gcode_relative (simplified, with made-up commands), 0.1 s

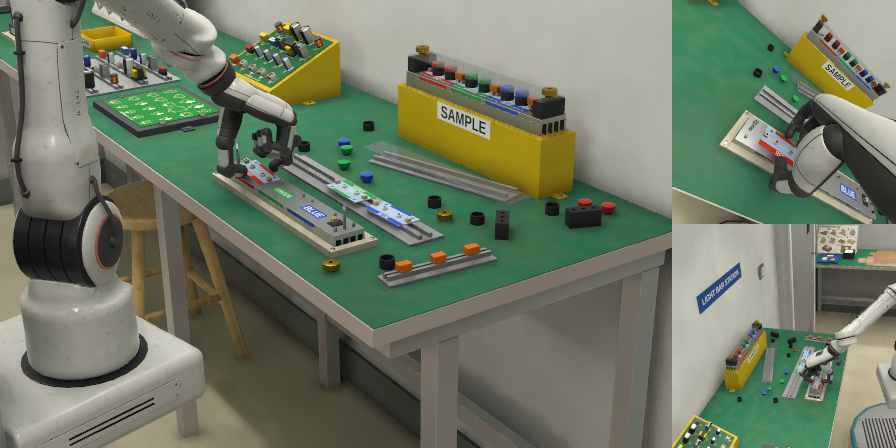R 534 168 27, -4 -1 -100, 97 -25 -4, 24, tips 24 35 154, 24 98 156, 9 62 94, -14 59 84, -31 57 76. Base. Camera -604 -1176 688, 64 66 -39, 71 -71 -3

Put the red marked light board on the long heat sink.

G91 G1 X-0.5 Y0.1 Z0.0 A0.0 B0.0 C0.0 S24.8
